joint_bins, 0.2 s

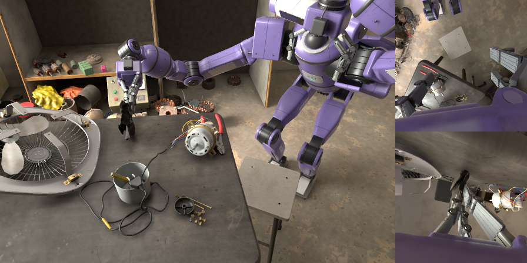R joints 64 61 35 84 95 -81 -47, 753 -399 809, 67 67 -33, -72 69 -6, 1. L joints 168 71 -68 106 -48 115 -97, 479 92 1006, 0 0 -100, 0 100 0, 128. Torso joints 106. Camera 1259 302 1433, -58 -46 -67, -62 78 0

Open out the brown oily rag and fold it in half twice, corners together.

130 127 127 126 127 126 72 11 128 128 128 128 128 128 128 255 128
